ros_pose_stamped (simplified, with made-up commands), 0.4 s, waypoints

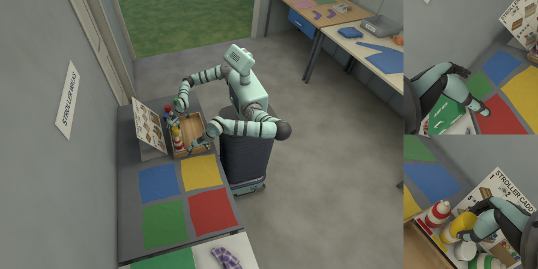R 518 8 185, -2 11 -99, 98 18 0, 42, tips 14 10 104, 19 64 105, 3 65 105. L 414 379 397, 0 0 -100, -100 0 0, 81, tips 13 10 103, 18 -89 104, 3 -90 105. Base. Camera 499 1064 1356, -10 -63 -77, -97 23 -7
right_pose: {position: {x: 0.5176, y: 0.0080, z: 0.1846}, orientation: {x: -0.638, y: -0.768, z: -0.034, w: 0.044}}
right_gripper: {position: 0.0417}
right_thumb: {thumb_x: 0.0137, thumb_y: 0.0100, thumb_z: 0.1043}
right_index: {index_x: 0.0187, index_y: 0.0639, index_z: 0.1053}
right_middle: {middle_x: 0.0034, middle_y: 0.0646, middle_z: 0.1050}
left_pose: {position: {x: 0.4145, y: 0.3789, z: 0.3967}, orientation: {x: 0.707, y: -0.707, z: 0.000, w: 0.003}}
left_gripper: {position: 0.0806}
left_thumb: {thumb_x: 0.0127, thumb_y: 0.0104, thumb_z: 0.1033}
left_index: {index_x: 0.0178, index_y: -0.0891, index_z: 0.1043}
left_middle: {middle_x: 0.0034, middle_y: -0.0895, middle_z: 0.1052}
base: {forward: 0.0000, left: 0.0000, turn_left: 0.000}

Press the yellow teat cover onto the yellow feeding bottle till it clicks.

right_pose: {position: {x: 0.5172, y: 0.0076, z: 0.1747}, orientation: {x: -0.637, y: -0.769, z: -0.035, w: 0.044}}
right_gripper: {position: 0.0267}
right_thumb: {thumb_x: 0.0164, thumb_y: 0.0458, thumb_z: 0.0935}
right_index: {index_x: 0.0173, index_y: 0.0424, index_z: 0.0993}
right_middle: {middle_x: 0.0034, middle_y: 0.0518, middle_z: 0.1018}
left_pose: {position: {x: 0.4145, y: 0.3790, z: 0.3967}, orientation: {x: 0.707, y: -0.707, z: -0.001, w: 0.002}}
